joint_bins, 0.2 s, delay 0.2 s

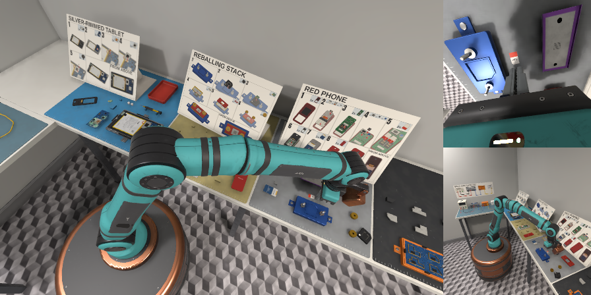R joints 47 21 87 -1 69 30, 605 -598 21, 2 -5 -100, 97 23 0, 3. Camera 108 -433 780, 49 29 -82, 58 -81 6

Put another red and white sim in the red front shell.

128 128 129 128 127 128 15
